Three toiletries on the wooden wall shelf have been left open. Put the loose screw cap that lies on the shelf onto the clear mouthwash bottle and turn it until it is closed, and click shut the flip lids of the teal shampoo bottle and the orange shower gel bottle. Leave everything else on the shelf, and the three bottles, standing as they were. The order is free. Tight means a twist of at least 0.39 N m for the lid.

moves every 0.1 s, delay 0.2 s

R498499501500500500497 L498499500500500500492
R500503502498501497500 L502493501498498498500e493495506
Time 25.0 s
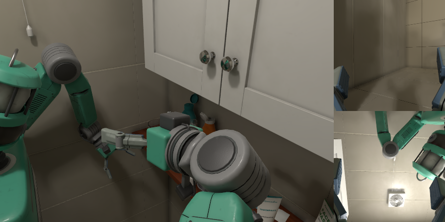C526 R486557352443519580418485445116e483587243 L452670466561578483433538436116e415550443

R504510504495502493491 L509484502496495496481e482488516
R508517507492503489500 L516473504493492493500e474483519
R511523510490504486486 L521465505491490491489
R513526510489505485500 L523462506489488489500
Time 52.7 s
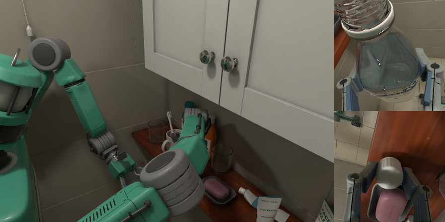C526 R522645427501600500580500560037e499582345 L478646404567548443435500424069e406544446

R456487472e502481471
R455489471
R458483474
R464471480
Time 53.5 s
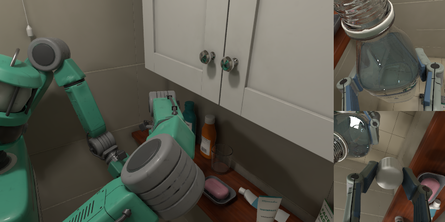C526 R496623411501600500580499560037e495563327 L478646404567548443435500424069e406544446

R474466491e488485495
R462483483e491487487
R461496480e495490486
R469500484
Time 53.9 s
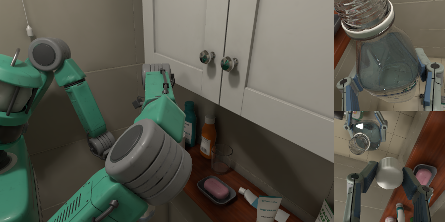C526 R490605411500600500580500560037e489556326 L479646405567548443435500424069e406544446

R482501491
hold
hold
hold
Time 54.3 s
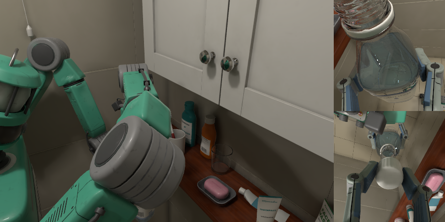C526 R478605405501600500580499560037e487552321 L478646404567548443435500424069e406544446

hold
hold
R498498500500489500500
R498498500500476500500
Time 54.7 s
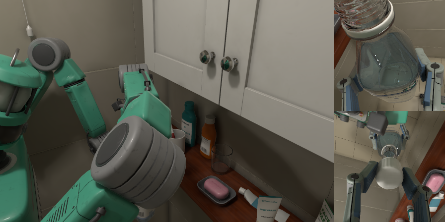C526 R478605405500600500580500560037e487552321 L478646404567548443435500424069e406544446

R499499500500461500500e514516504
R499499499500450500500
R498499499499444500500
R498499499499443500500e515520507
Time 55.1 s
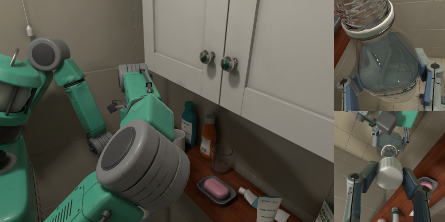C526 R478604405500600500558500582037e489555321 L478646404567548443435500424069e406544446

R498499500500444500500
R498499500500444500500e514521507
R498498500500443500500
R498498500500443500500e508513506
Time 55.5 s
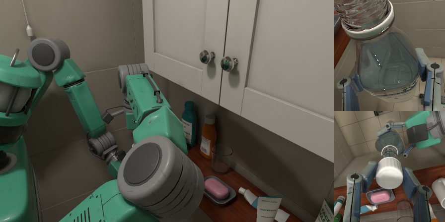C526 R478605405500600500483500598037e495563323 L478646404567548443435500424069e406544446

R498498500500444500500e504507504
R498499500500443500500
R498499500500443500500
R498499500500447500500e508517508
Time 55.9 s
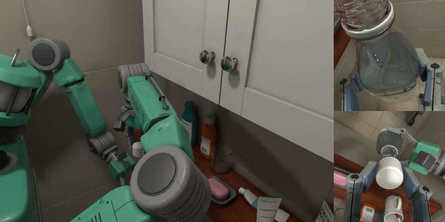C526 R478605405500600500417500556037e499568325 L478646404567548443435500424069e406544446

R498499500500466500500
R498499499499486500500
hold
hold
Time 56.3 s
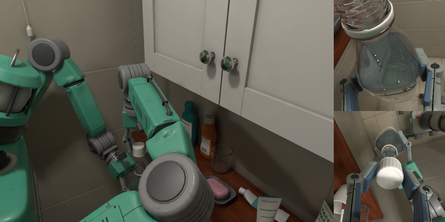C526 R478605405500600500400500491037e501573327 L478646404567548443435500424069e406544446

R499506499503500502500
R500513499505500505500
R502518498507500508500
R501517498506500508500
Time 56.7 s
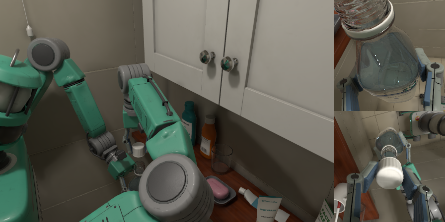C526 R478605405499600501401499488037e502573326 L478646404567548443435500424069e406544446

R500513498504500505500
R498508499
R496503502
R494501503e501504506
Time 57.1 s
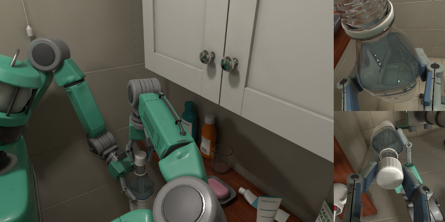C526 R479612404490599508401491488037e506580321 L479646404567548443435500424069e406544446

R495500503498500497500e499501509
R497502501496500495500
R497503501494500493500
R497503501494500492500
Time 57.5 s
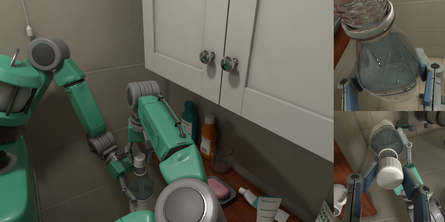C526 R478614405491599508401492488037e507581322 L478646404567548443435500424069e406544446

R497500501496500494500
hold
hold
R499499499
